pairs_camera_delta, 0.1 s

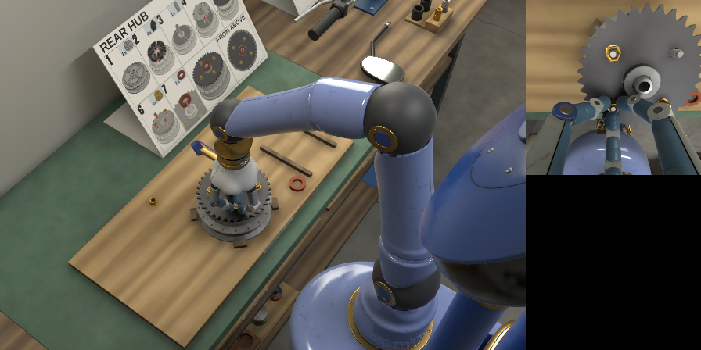R -53 59 1262, 0 60 80, 92 -32 24, 10, tips 0 -13 146, 10 7 146, -12 6 146. Camera 1157, 0 -60 -80

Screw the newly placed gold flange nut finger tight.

position x=+0 y=-1 z=-2 rotation rx=+0.0 ry=-1.3 rz=-1.8 grip=-10 thumb thumb_x=+0 thumb_y=+1 thumb_z=-1 index index_x=-3 index_y=-2 index_z=-2 middle middle_x=+4 middle_y=-1 middle_z=-2
